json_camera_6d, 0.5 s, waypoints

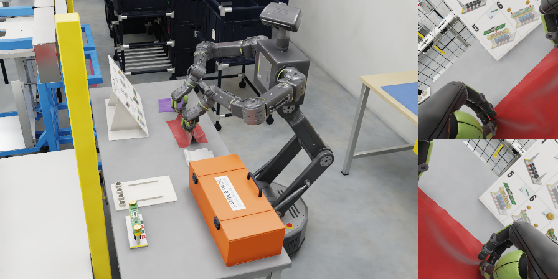R -148 -145 2365, -3 83 56, -90 22 -38, 0, tips 17 43 122, 24 56 125, 5 54 123, -10 43 56, -22 41 51. L -87 -50 2209, -2 83 56, 99 -6 13, 0, tips 17 -44 122, 23 -58 125, 7 -56 124, -10 -43 56, -22 -42 51. Base. Camera 1257, 3 -83 -55
{"right": {"position": [-0.148, -0.145, 2.365], "rotation": [0.438, 0.512, -0.739, -0.899, 0.223, -0.378], "gripper": 0.000, "thumb": [0.017, 0.043, 0.122], "index": [0.024, 0.056, 0.125], "middle": [0.005, 0.054, 0.123], "ring": [-0.010, 0.043, 0.056], "little": [-0.022, 0.041, 0.051]}, "left": {"position": [-0.087, -0.050, 2.209], "rotation": [-0.136, -0.555, 0.821, 0.990, -0.057, 0.126], "gripper": 0.000, "thumb": [0.017, -0.044, 0.122], "index": [0.023, -0.058, 0.125], "middle": [0.007, -0.056, 0.124], "ring": [-0.010, -0.043, 0.056], "little": [-0.022, -0.042, 0.051]}, "base": [0.000, 0.000, 0.000]}

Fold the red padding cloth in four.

{"right": {"position": [-0.186, -0.172, 2.340], "rotation": [0.416, 0.518, -0.748, -0.909, 0.206, -0.363], "gripper": 0.000, "thumb": [0.018, 0.057, 0.116], "index": [0.021, 0.047, 0.122], "middle": [0.005, 0.048, 0.121], "ring": [-0.010, 0.044, 0.056], "little": [-0.022, 0.041, 0.051]}, "left": {"position": [-0.132, -0.074, 2.183], "rotation": [-0.111, -0.560, 0.821, 0.993, -0.038, 0.108], "gripper": 0.000, "thumb": [0.018, -0.057, 0.116], "index": [0.022, -0.049, 0.122], "middle": [0.006, -0.049, 0.121], "ring": [-0.010, -0.043, 0.056], "little": [-0.021, -0.041, 0.051]}, "base": [0.000, 0.000, 0.000]}
